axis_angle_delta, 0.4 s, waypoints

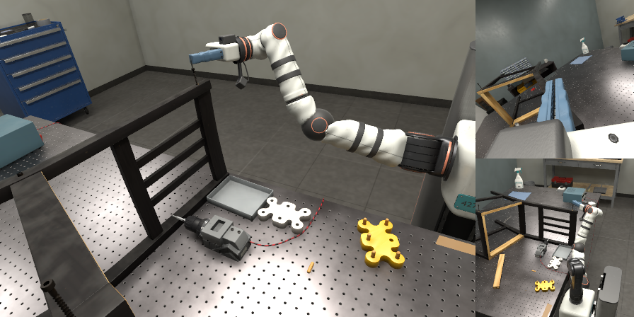R 248 -708 393, 87 -49 5, -48 -86 -14, 3. Camera 876 -182 627, -68 -47 -56, -51 86 -10

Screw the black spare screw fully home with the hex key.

position: 0.2 0.1 -0.2; rotation: 0.47 0.79 -0.39 5.4; gripper: 0.2
